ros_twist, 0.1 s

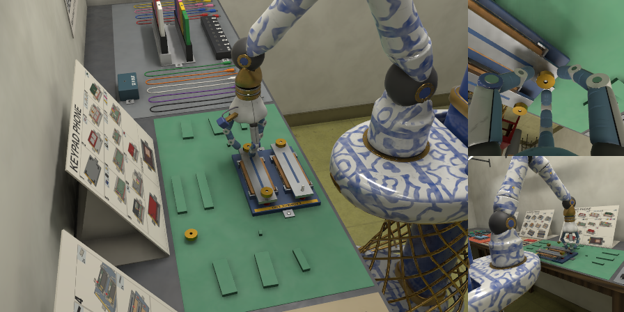R 410 -102 53, -1 0 -100, 8 -100 0, 39, tips 0 -27 146, 24 13 146, -23 14 146. Base. Camera 662 822 768, -18 -77 -62, -97 23 -1

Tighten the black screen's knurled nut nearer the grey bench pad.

twist: {linear: {x: 0.000, y: 0.000, z: 0.000}, angular: {x: 0.00, y: 0.00, z: 0.00}}
gripper: {position: 0.031}
thumb: {thumb_x: 0.000, thumb_y: 0.019, thumb_z: 0.000}
index: {index_x: -0.020, index_y: -0.011, index_z: 0.000}
middle: {middle_x: 0.015, middle_y: -0.015, middle_z: 0.000}
cmd_vel: {linear: {x: 0.000, y: 0.000}, angular: {z: 0.00}}
